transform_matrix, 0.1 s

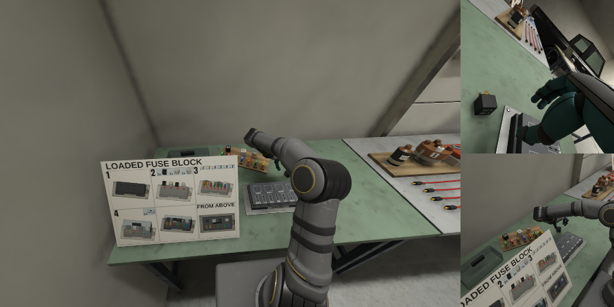R 471 -133 95, -5 -27 -96, -33 -90 27, 39, tips 13 13 105, 18 65 105, 3 65 105. Base. Camera 24 151 591, 75 -7 -66, -9 -100 0
matrix: 0.942 -0.333 -0.049 0.471 -0.334 -0.903 -0.270 -0.133 0.046 0.271 -0.962 0.095; gripper: 0.039; thumb: 0.013 0.013 0.105; index: 0.018 0.065 0.105; middle: 0.003 0.065 0.105
base: 0.000 0.000 0.000

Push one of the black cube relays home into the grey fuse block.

matrix: 0.878 -0.476 0.043 0.477 -0.437 -0.836 -0.332 -0.141 0.194 0.273 -0.942 0.090; index: 0.018 0.066 0.105
